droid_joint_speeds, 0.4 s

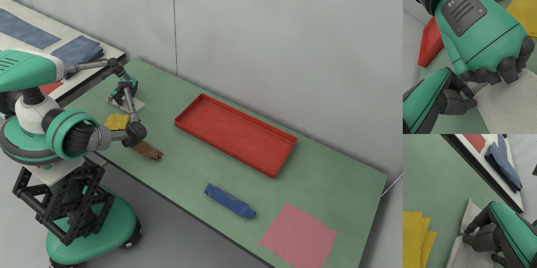R joints 57 13 -62 80 64 -63 -38, 499 97 22, 13 -1 -99, 4 100 0, 0, tips 14 38 125, 17 51 126, 6 45 63, -10 43 56, -22 42 51. L joints 71 27 -71 58 101 -64 -75, 599 96 21, 12 0 -99, 3 100 1, 0, tips 15 -41 125, 16 -55 126, 6 -45 63, -10 -43 56, -22 -42 51. Torso joints 253. Base. Camera -315 -1026 1274, 55 36 -76, 58 -82 3

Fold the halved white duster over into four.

[0.10, -0.03, 0.06, 0.07, 0.03, -0.12, 0.10, 1.00, 0.000, 0.000, 0.000, 0.000, 0.000, 0.000, 0.000, 0.000, 0.000, 0.000, 0.000, 0.000, 0.000, 0.000, 0.000, 0.16, 0.11, -0.06, 0.15, 0.06, -0.09, 0.13, 1.00, 0.000, 0.000, 0.000, 0.000, 0.000, 0.000, 0.000, 0.000, 0.000, 0.000, 0.000, 0.000, 0.000, 0.000, 0.000, 0.001, 0.000, 0.000, 0.000]
